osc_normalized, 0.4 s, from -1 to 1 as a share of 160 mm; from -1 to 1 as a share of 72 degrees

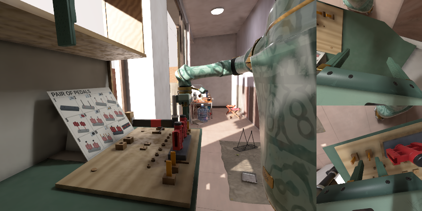R 367 -418 902, 0 0 -100, 7 100 0, 34. L 460 268 1141, 0 0 -100, 0 100 0, 110. Base. Camera 299 397 1078, 24 -96 -13, -97 -24 -5

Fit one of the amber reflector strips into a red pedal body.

[0.004, -0.001, -0.044, 0.000, 0.000, 0.007, 0.68, 0.000, 0.000, 0.000, 0.000, 0.000, 0.000, -1.00, 0.000, 0.000, 0.000]
